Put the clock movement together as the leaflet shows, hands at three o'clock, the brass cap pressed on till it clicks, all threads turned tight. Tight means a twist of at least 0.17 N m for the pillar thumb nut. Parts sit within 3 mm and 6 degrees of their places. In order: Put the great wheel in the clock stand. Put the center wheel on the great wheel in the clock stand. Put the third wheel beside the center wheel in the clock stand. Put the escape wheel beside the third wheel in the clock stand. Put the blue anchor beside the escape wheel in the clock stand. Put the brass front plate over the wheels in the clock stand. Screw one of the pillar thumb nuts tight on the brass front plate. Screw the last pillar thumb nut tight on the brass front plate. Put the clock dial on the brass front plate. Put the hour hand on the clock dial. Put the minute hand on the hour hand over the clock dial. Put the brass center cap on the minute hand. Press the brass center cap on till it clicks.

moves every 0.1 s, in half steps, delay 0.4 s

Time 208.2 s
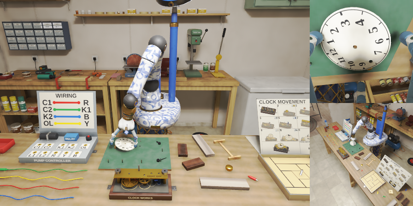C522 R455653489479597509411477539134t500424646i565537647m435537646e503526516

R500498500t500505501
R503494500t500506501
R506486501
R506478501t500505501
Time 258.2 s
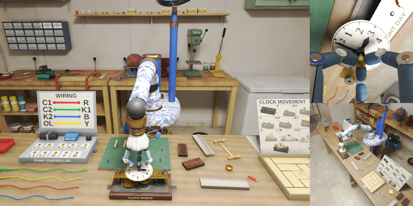C522 R482635414500600500494500400011t500486632i512506632m488506632e492551492

R500506500
R500508500
R500510500i496499498m504497497
R500510500
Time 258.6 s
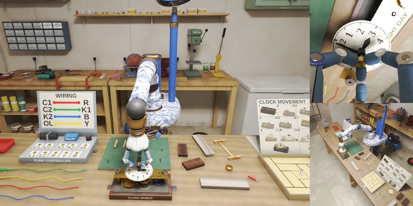C522 R482636414500600500494500400011t500486632i512506632m488506632e492551492

hold
hold
hold
Rt500501500i498499499m502499499
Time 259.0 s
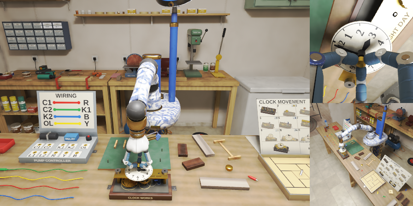C522 R482638414500600500494500400011t500486632i512506632m488506632e492551492

Rt500501500i500499500m501500500
Rt500499500i501500500m499500500
Rt500498500i501501500m498501500
Rt500497500i502501500
Rt500497500i503502500m497501500
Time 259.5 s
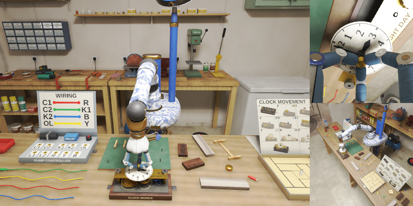C522 R482638414500600500494500400011t500486632i512507632m488506632e492552492

Ri503502500m497501500
Rt500498500m497502500
Ri502501500
hold
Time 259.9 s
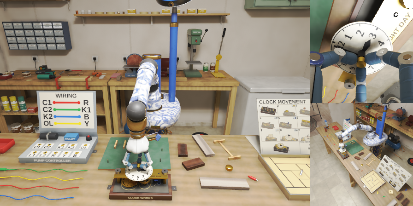C522 R482638414500600500494500400016t500483632i513508632m486507632e492552492

hold
Rm500501500
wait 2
R498490501
R500480503
R501474502
R500478500
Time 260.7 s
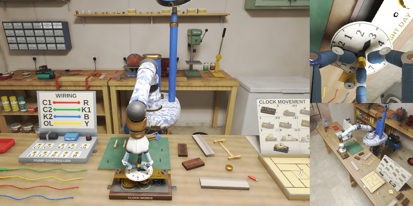C522 R482638414500600500494500400022t500481632i517510632m483510632e492551492

R500486500
hold
hold
hold
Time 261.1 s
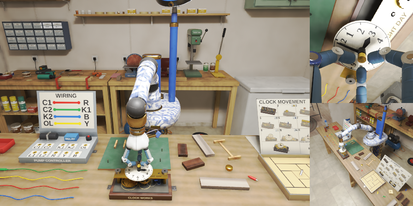C522 R482634414500600499494499400022t500481632i517510632m483510632e492550493

Rt500505500i496498500m504498500
hold
Ri496498500m504498500
Rt500504500i496498500m504497500
Ri496498500m504497500
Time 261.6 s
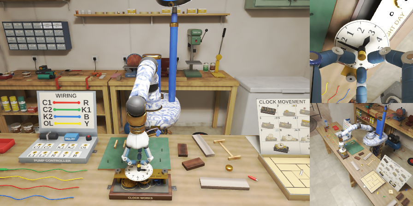C522 R482633414500600500494500400022t500481632i517510632m483510632e492550493

Rt500504500i496498500m504497500
Rt500504500i496497500m504498500
Rt500504500i496497500m504498500
Rt500504500i496497500m504498500
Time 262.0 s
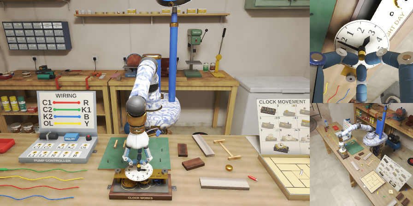C522 R482633414500600500494500400011t500487632i512507632m488507633e492550493

Rt500504500i496498500m504498500
R500502500t500501500i498499499m502499499
R499508498t500503498i496498497m504498497
R500514497i495497497
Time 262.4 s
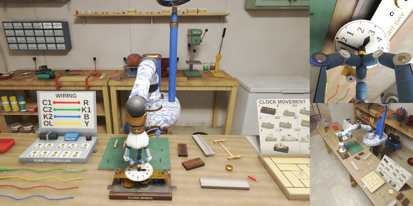C522 R482633414500600500494500400001t500492632i507504633m493504633e492550493

R502516499m504497497
R501518502
R501524502i496498498
R500528500
R500532503t500504498i493497496m507496496
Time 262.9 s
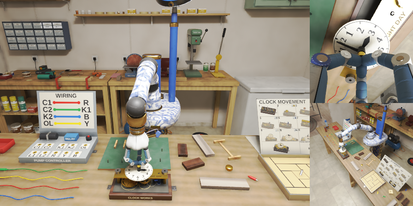C522 R482634414500600499494499400000t500493633i507503633m493504633e492550492

R500534503t500509495i487493491m513493491
Rt500513492i482490486m519490486
hold
hold
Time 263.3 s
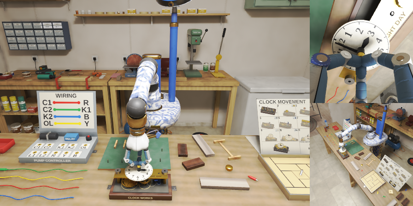C522 R482635414500600499494499400000t500493631i507503631m493504631e492551492

hold
R500516500t500509494i485491489m515491489
R500504500t500500499i495497496m505496496
R500498500t500490502i506503501m493503501
R501494502t500486503i511506502m489506502
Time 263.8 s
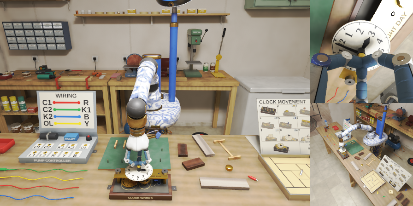C522 R482635414500600498494498400000t500495630i506504630m494504630e492551492

Ri510506502
R500496500t500494501
hold
hold
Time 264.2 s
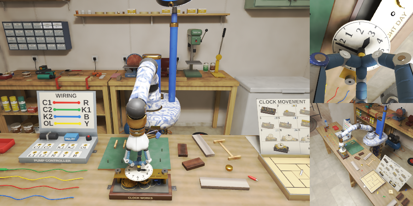C522 R482635414500600500494500400003t500489631i508504631m492504630e492551492

R500504500
R500508500
R500512500
R500512503
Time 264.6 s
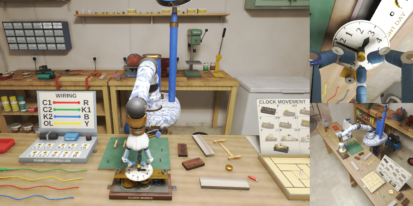C522 R482634414500600500494500400022t500480632i517509633m484509633e492550492

R500508500
R500506500
hold
hold
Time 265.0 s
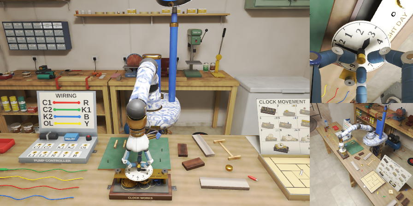C522 R482637414500600500494500400023t500480632i517509633m484509633e492551492

hold
hold
Rt500504500i497499500m502499500
Rt500506500i496498500m504498500
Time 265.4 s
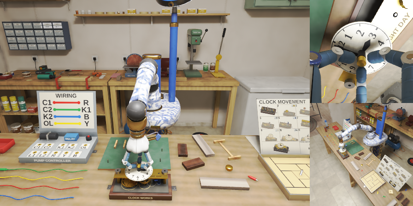C522 R482637414500600500494500400023t500480632i517509633m484509633e492551492

Ri496498500
Rt500504500i496497500m504497500
Rt500504500i496497500m504497500
Rt500499500i499500500m502499500
Rt500500499i498499498m502499498
hold
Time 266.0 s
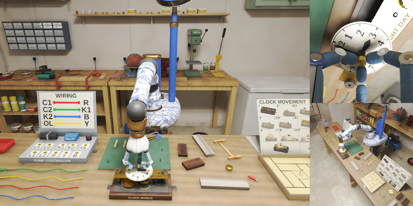C522 R482637414500600500494500400015t500485633i514508633m486508633e492551492

R500500500
R500496500
R500492500
R500490500
R500490500m501499499
Rt500501499m501499499
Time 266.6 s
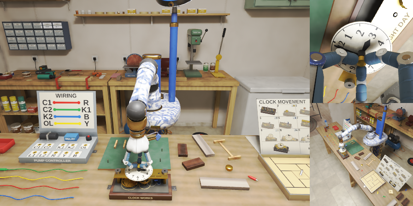C522 R482637414500600500494500400012t500486632i512507633m488507632e492551492

hold
Rt500501500m501500500
hold
hold
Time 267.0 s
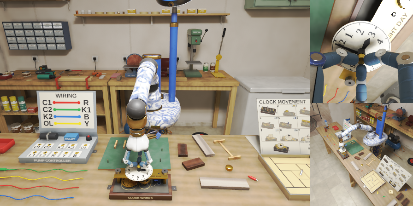C522 R482636414500600500494500400010t500487632i511506632m489506632e492551492

hold
hold
R500500503i499499500
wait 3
Rt500499501i499500500m500499500
Rt500491507i508504506m492504506
Rt500479511i519511511m480511511
Rt500473511i525514512m475514512
hold
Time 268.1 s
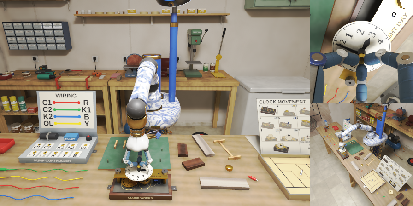C522 R482636414500600500494500400010t500487632i511507632m489507632e492550492

hold
hold
hold
Rt500498500
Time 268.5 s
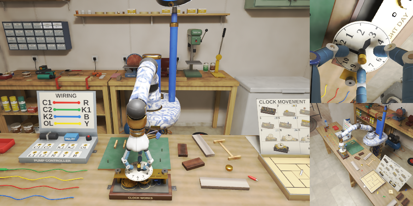C522 R482636414500600500494500400061t500461644i533519645m467519645e492550492

hold
R500492500
R500476500
R501456502
R505438504
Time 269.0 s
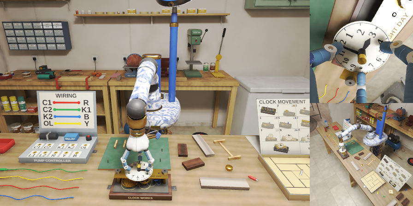C522 R482636414500600500494500400069t500457645i537521645m463521645e492550492

R512428506
R521426511
R529434515
R532454518
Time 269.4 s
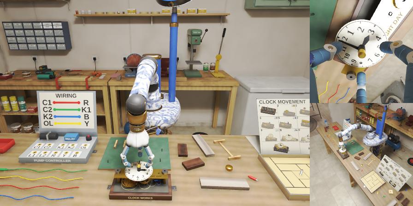C522 R482630415500600499494499400069t500457646i537521645m463521645e492549493

R527476515
R513490507
R504496502
hold
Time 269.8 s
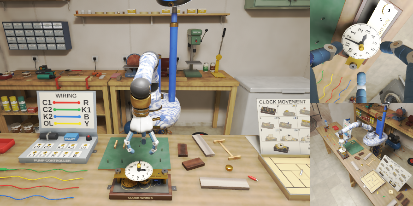C522 R487615417500600499494499400069t500457646i537521645m463521645e494543497

R500500500
hold
hold
hold
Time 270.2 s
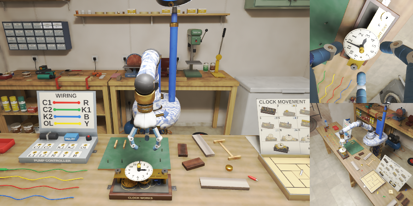C522 R490613418500600499494499400069t500457646i537521645m463521645e495540499

hold
hold
hold
hold
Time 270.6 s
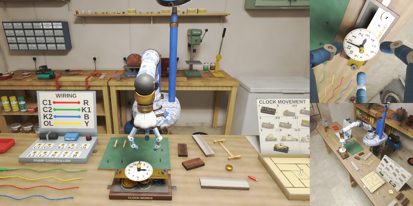C522 R490613418500600500494500400069t500457646i537521645m463521645e495541499

hold
hold
hold
hold
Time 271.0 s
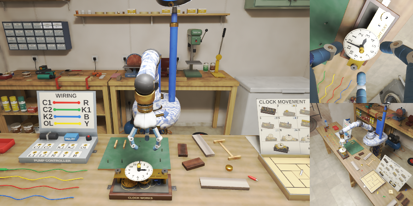C522 R490613418500600500494500400069t500457646i537521645m463521645e495541499

done
